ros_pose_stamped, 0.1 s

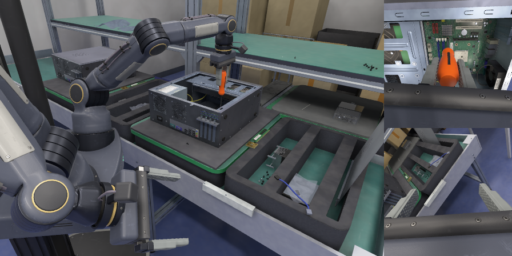R 351 -385 307, 83 32 -47, 5 -87 -50, 110. L 584 272 329, 3 3 -100, -77 -63 -4, 32. Camera 334 -728 672, 11 87 -49, 99 -12 2
right_pose: {position: {x: 0.3510, y: -0.3851, z: 0.3072}, orientation: {x: -0.850, y: 0.098, z: -0.458, w: 0.239}}
right_gripper: {position: 0.1100}
left_pose: {position: {x: 0.5836, y: 0.2723, z: 0.3291}, orientation: {x: -0.904, y: 0.427, z: -0.008, w: 0.020}}
left_gripper: {position: 0.0316}

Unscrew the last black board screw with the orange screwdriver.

right_pose: {position: {x: 0.3508, y: -0.3853, z: 0.3070}, orientation: {x: -0.850, y: 0.098, z: -0.459, w: 0.239}}
left_pose: {position: {x: 0.5841, y: 0.2725, z: 0.3295}, orientation: {x: -0.782, y: 0.623, z: -0.004, w: 0.021}}
left_gripper: {position: 0.0000}
